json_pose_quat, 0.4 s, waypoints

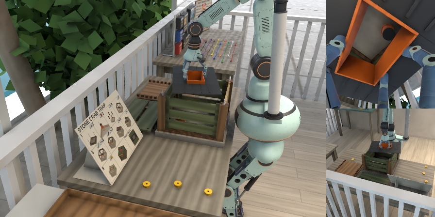R 334 60 335, 1 1 -100, 97 24 1, 92, tips 0 -71 145, 35 29 147, -35 30 146. Base. Camera 80 1581 951, 23 -85 -47, -96 -27 3
{"arm": {"position": [0.334, 0.060, 0.335], "rotation": [0.001, 0.618, 0.786, 0.006], "gripper": 0.092, "thumb": [0.000, -0.071, 0.145], "index": [0.035, 0.029, 0.147], "middle": [-0.035, 0.030, 0.146]}, "base": [0.000, 0.000, 0.000]}

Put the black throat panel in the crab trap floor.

{"arm": {"position": [0.322, -0.001, 0.309], "rotation": [0.002, 0.705, 0.709, 0.003], "gripper": 0.077, "thumb": [0.000, -0.041, 0.146], "index": [0.023, 0.008, 0.143], "middle": [-0.022, 0.007, 0.141]}}
